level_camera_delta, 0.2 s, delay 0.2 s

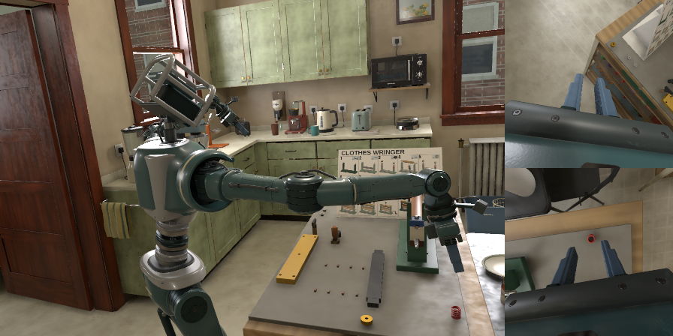R 446 495 896, 24 97 -9, -28 -2 -96, 38. L -64 269 1882, 62 76 20, 30 0 -95, 20. Base. Camera 655, -2 23 97, 100 10 0

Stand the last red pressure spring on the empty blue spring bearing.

R500563498502509498500 L500500500 B500500500
